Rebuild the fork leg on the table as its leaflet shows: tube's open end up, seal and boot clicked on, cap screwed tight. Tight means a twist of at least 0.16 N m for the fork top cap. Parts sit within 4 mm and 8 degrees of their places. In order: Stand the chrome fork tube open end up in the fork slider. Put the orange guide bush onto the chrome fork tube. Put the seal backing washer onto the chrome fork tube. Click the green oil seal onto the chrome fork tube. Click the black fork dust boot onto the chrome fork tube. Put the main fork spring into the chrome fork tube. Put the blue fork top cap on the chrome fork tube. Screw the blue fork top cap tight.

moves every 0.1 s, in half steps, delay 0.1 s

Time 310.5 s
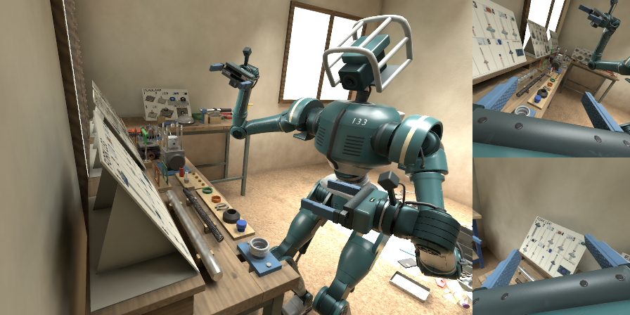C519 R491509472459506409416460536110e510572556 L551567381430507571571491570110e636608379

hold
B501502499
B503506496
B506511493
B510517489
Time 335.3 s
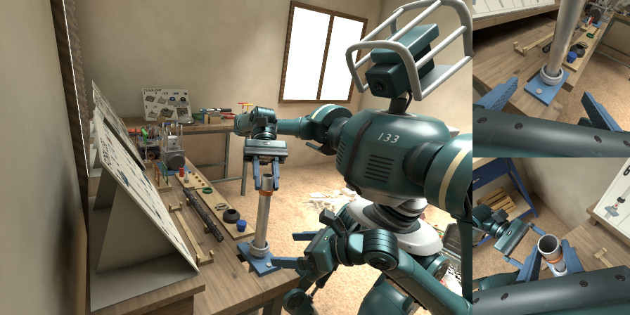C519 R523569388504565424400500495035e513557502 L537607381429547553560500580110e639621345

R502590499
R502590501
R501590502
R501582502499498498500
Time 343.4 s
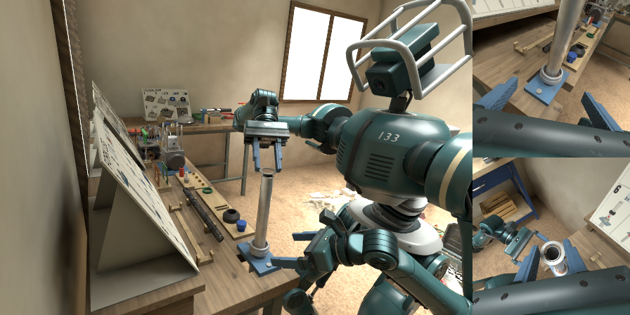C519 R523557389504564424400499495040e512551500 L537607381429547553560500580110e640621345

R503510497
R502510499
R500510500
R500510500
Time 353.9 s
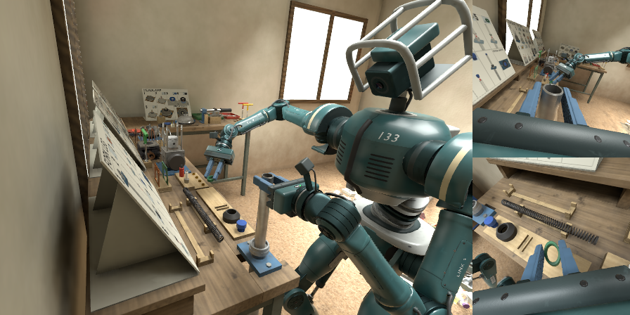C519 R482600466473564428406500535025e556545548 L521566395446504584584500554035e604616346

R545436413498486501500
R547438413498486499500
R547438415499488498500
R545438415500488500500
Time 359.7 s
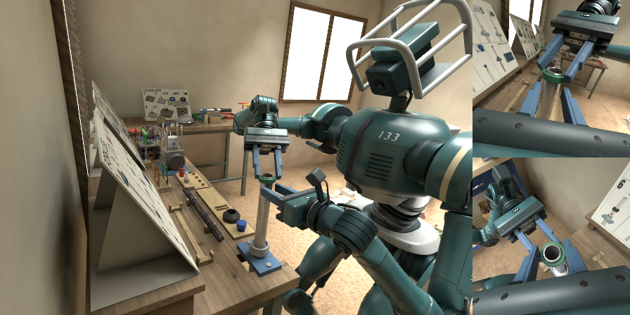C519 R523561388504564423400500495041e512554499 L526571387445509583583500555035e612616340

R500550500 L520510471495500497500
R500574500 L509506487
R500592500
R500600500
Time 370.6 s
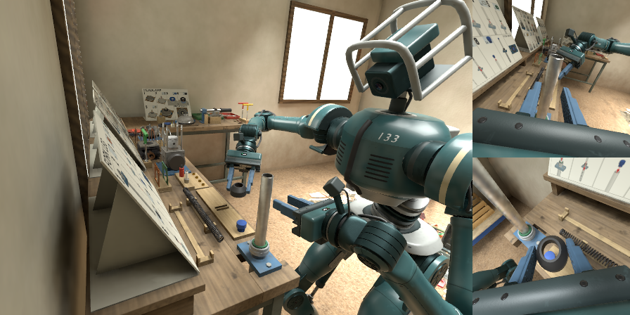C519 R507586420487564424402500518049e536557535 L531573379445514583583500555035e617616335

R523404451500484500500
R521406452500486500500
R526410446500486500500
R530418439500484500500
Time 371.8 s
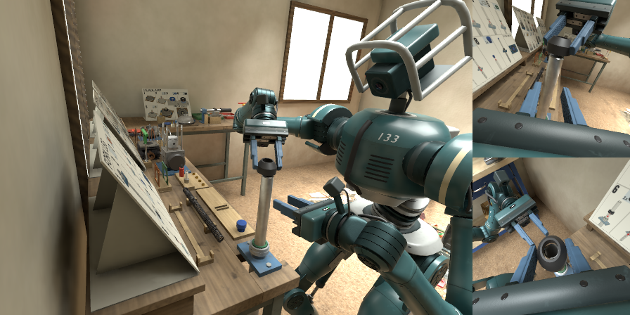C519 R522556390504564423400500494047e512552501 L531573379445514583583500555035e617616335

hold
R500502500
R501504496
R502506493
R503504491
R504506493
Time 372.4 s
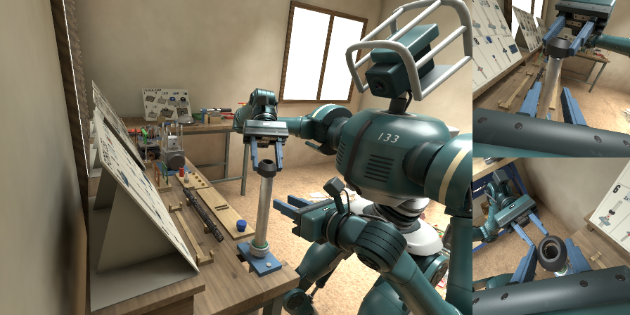C519 R523557390504564423400500494047e512553500 L531573379445514583583500555035e617616335

R502506493
R501508496
R501510498
R502510499
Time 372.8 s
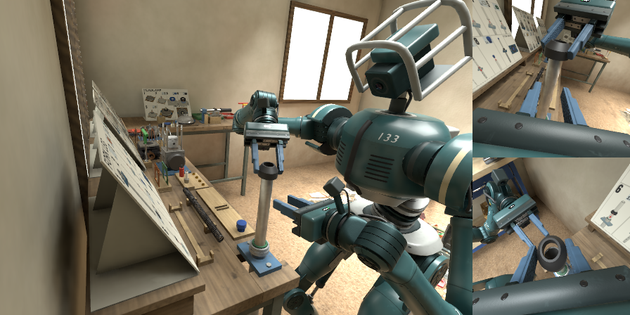C519 R523558388504564423400500494047e511553499 L531573379445514583583500555035e617616335

R501510502
R501510502
R500510500
R500510500
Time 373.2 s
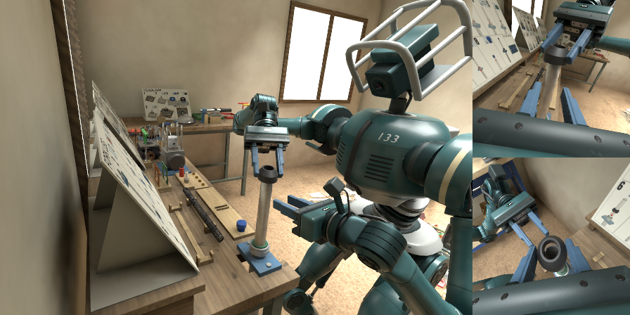C519 R523560388504564423400500494047e512554499 L531573379445514583583500555035e617616335

R500510500
R500508500
R500500500
R500498500502500499497
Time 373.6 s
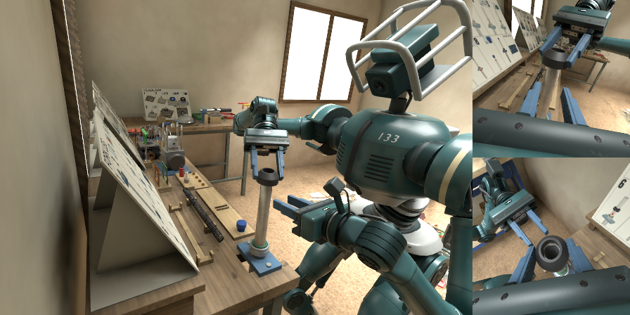C519 R523562388504564423400500495051e512555499 L531573379445514583583500555035e617616335

hold
R500500500500500500497
R500500500
hold
R500500500500500500492
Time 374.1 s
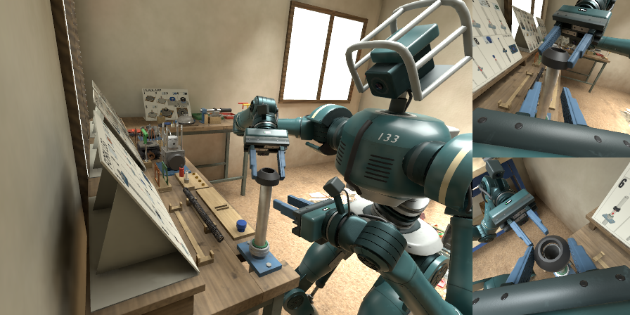C519 R523562388504564423400500495056e512555499 L531573379445514583583500555035e617616335

R500506500
R500512500
R500522500
R500532500
R500554500
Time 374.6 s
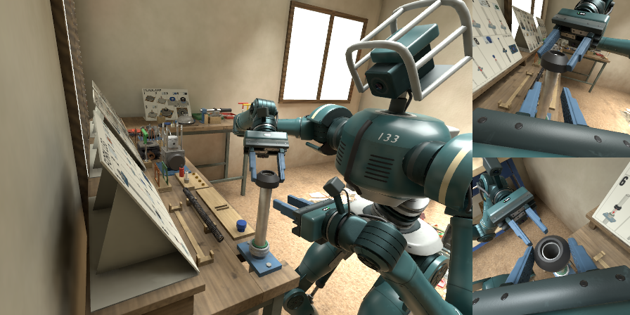C519 R523564388504564423400500495057e512556500 L531573379445514583583500555035e617616335

R500574500
R500588500
R500596500
R500600500
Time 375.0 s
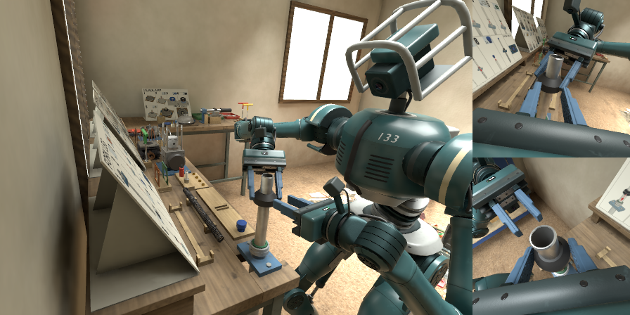C519 R523578388504564423400500495057e514563502 L531573379445514583583500555035e617616335

R500598500
R500592500
R500582500500498500500
R500560500
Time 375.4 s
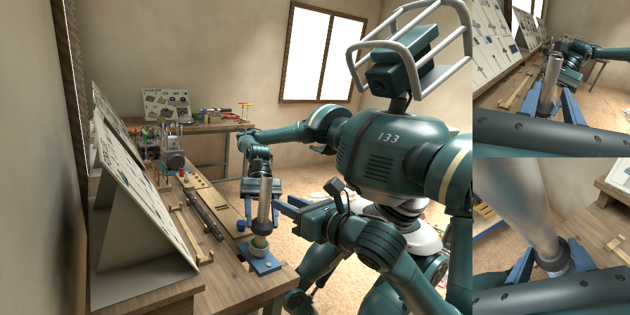C519 R523599388504564423400500495057e518573505 L531573379445514583583500555035e617616335

R500542500
R500532500
R500530500
R500530500
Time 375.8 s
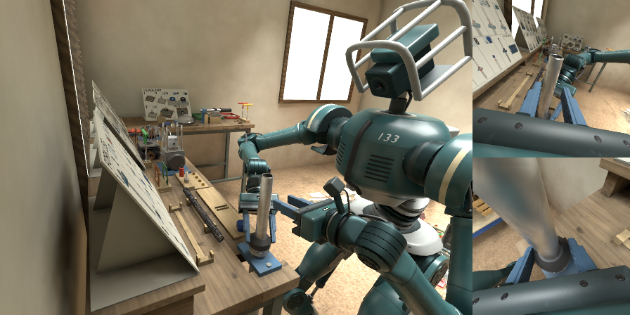C519 R523609388505564423400500494057e520578505 L531573379445514583583500555035e617616335

R500524500
R501524502
R501516502
R501508502
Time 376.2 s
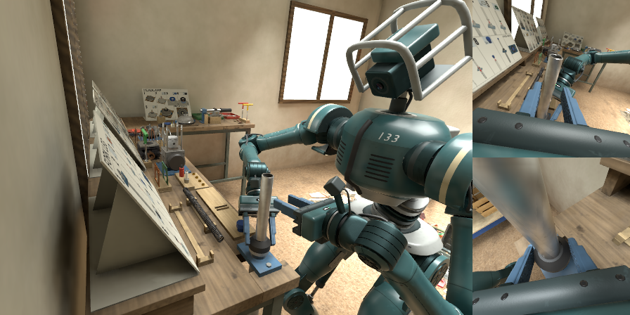C519 R523611388504563422400500494057e521579506 L532572379445514583583501555035e617616335

R501500502
hold
hold
R501500502502500499510
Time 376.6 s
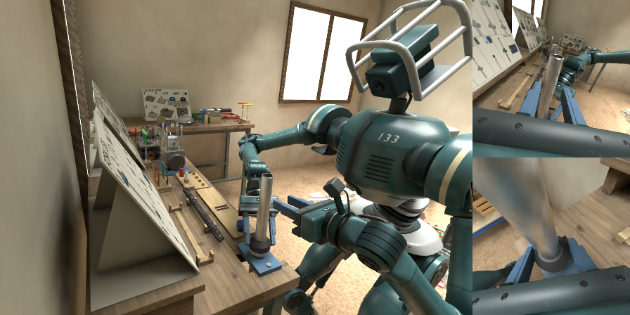C519 R523611388504564423400500494057e520579506 L531573379445514583583500555035e617616335

R501500502502500499508
hold
hold
hold
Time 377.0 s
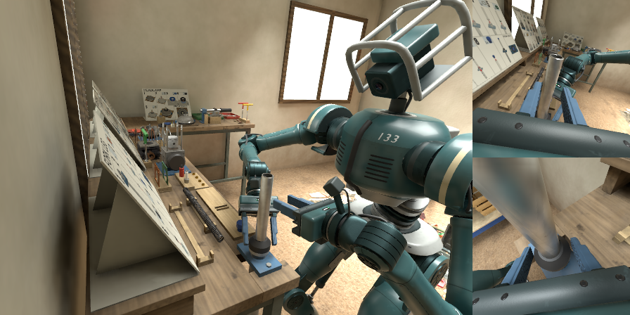C519 R523611388505564423400500494065e520578506 L531573379445514583583500555035e617616335

hold
R500498500
R498494509
R499490523
R495482545
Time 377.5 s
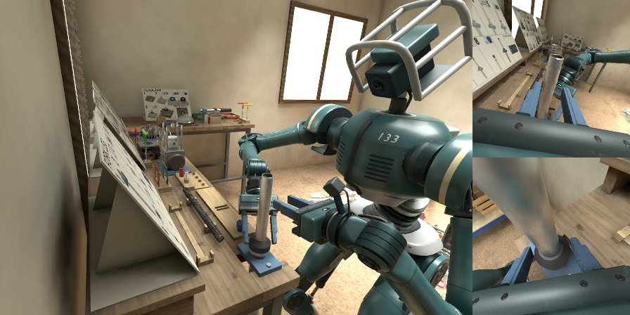C519 R523610389505564423400500494065e520578506 L531573379445514583583500555035e617616335

R491474567
R477472584504498505500
R459478592509494510500
R440486591513492515500
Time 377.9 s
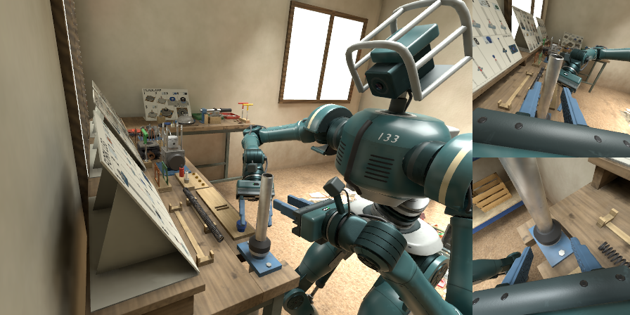C519 R520605404504566425400498493065e525571519 L531573379445514583583500555035e617616335

R430492588515492516500
R426496587516490518500
R424496588517490520500
R424496588518490519500
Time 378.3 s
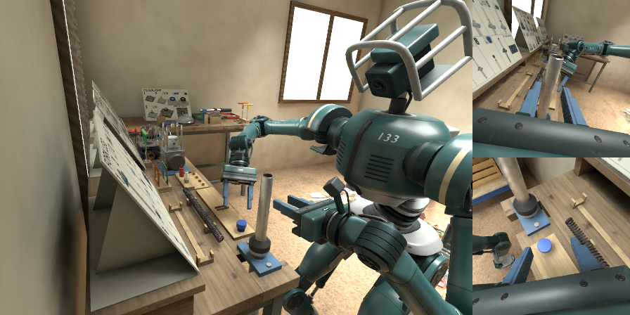C519 R505603423500573432402487486065e532563530 L531573379445514583583500555035e617616335

R426496587518490519500
R426496587517490520500
R424498588517490520500
R424502588517490520500
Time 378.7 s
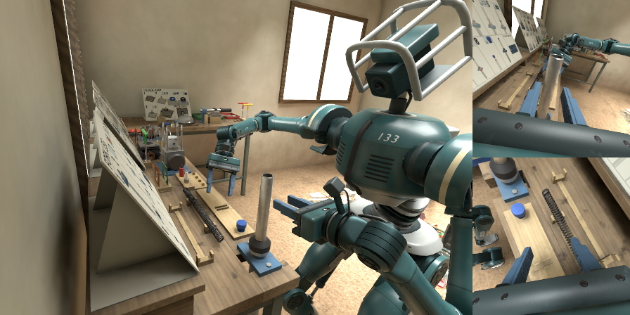C519 R490602442493581441406475476065e536558535 L531573379445514583583500555035e617616335

R424506588518490519500
R424512588518490519500
R425516585517492520500
R429520582516492518500
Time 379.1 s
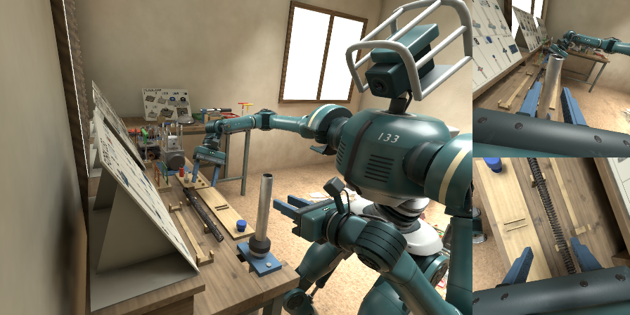C519 R474604460486586451412466466065e538556537 L531573379445514583583500555035e617616335

R437520574513492517500e498496499
R448518557512494513500e498494499
R465512542509496510500e498496499
R480508523e497504497
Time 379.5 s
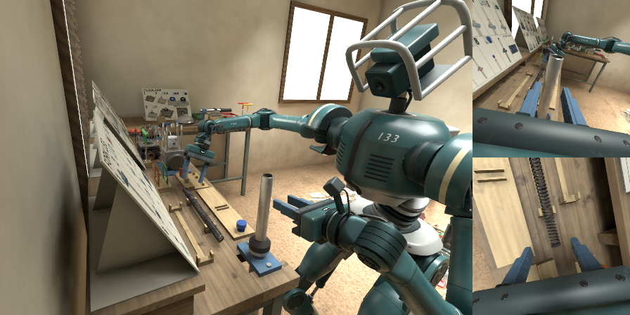C519 R462607475479588458418460458065e538555537 L531573379445514583583500555035e617616335

hold
R500502500501500502500
hold
R500500500500500500471
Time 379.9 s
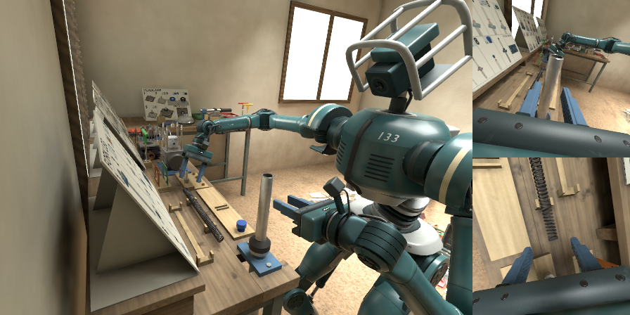C519 R461608477477588459419460457065e538556537 L531573379445514583583500555035e617615335

R497508497
R495520489
R490536480
R486548473
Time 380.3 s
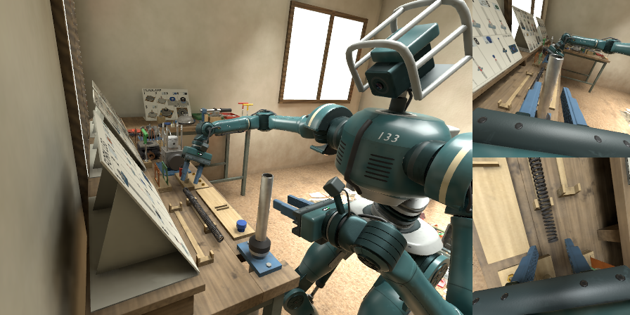C519 R460611475477588459419460457042e537557536 L531573379445514583583500555035e617615335

R486548475
R490538480
R494522487500498500500
R496510495
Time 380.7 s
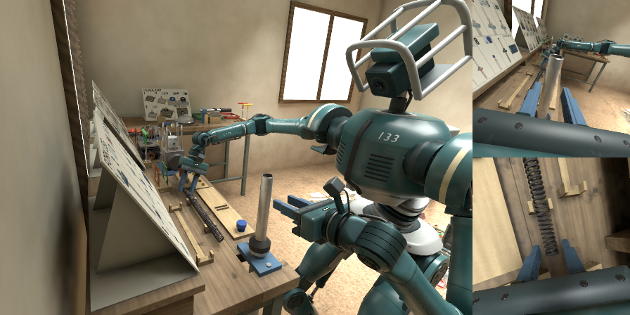C519 R458619471478588459419460457036e534561532 L531573379445514583583500555035e617615335

hold
hold
R498502501499500502497
hold
R500502500500500500497
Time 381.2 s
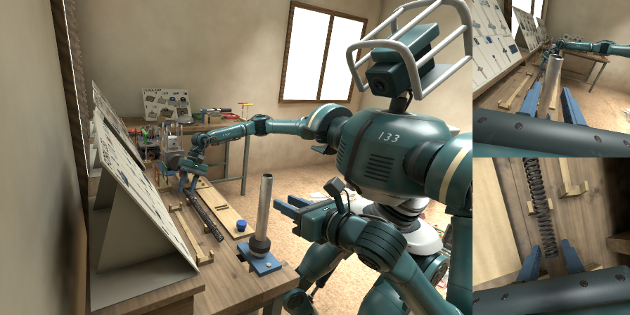C519 R457620470478588459420459457033e533561532 L531573379445514583583500555035e617615335

hold
R500500500500500500497
hold
R500500500500500500497
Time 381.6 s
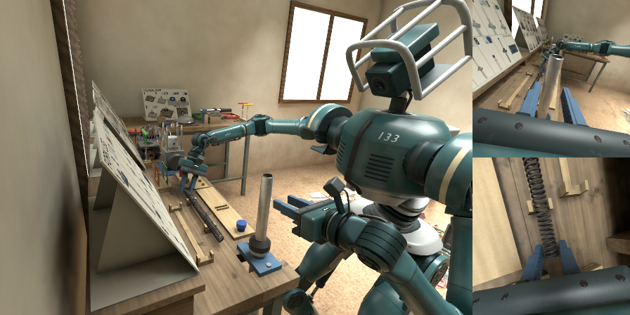C519 R457620470478588459419460457027e533562532 L531573379445514583583500555035e617615335

hold
R500500500500500500497
hold
R500500500500500500497
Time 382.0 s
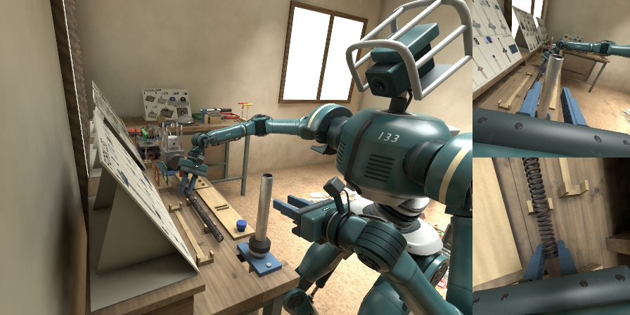C519 R457621470478588459420460457022e533562532 L531573379445514583583500555035e617615335

hold
R500496500
R501482498501498498508
R502464493503494495500
R505442488503490491500
R508424485504490486500
